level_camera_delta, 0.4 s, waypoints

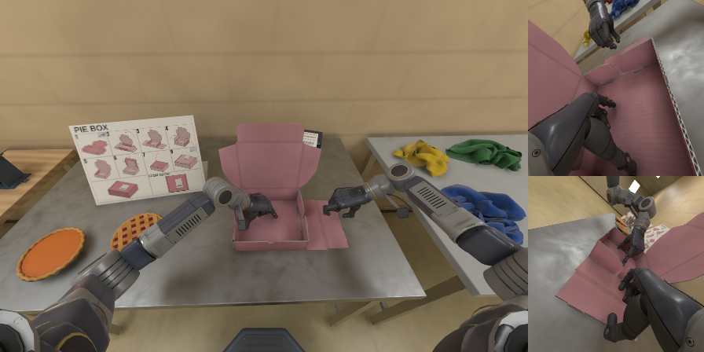R 249 575 374, -21 98 0, -98 -21 -1, 29, tips 16 16 107, 16 77 107, 6 43 74, -10 40 66, -21 39 59. L -9 600 373, 2 100 2, -90 2 -43, 70, tips 16 17 121, 20 -102 125, 5 -34 76, -9 -33 67, -20 -34 61. Base. Head 0 45. Camera 612, 0 71 71, 100 0 0

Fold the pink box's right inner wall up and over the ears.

R506538500500500488501t500500500i500500500m500500499r500500499l500500500 L498510498499500502485t502493502i500511503m500500500r500500500l501500500 B500500500
